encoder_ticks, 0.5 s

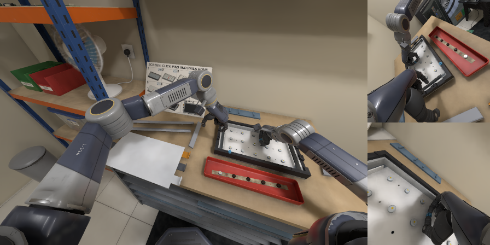R joints 82 77 -90 103 49 -63 48, 499 -410 16, 5 -2 -100, 93 -36 5, 1, tips 18 35 105, 19 57 107, 7 45 66, -10 42 58, -22 41 53. L joints -8 95 -83 50 106 -75 -53, 512 -153 111, 19 11 -98, 29 94 16, 47, tips 15 -4 123, 15 -89 124, 6 -44 74, -10 -40 66, -21 -39 59. Torso joints 494. Base. Camera 116 -5 514, 73 -2 -68, -3 -100 0
2980,2928,1019,3218,2604,1329,2594,1,18,35,105,19,57,107,7,45,66,-10,42,58,-22,41,53,1962,3126,1107,2621,3249,1193,1440,47,15,-4,123,15,-89,124,6,-44,74,-10,-40,66,-21,-39,59,494,0,0,2048

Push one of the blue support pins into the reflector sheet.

2980,2911,1005,3209,2586,1341,2594,0,19,47,100,21,46,101,7,45,63,-10,43,56,-22,41,51,1959,3126,1106,2616,3249,1192,1438,48,15,-5,123,15,-90,124,6,-44,74,-10,-40,66,-21,-39,59,494,0,0,2048
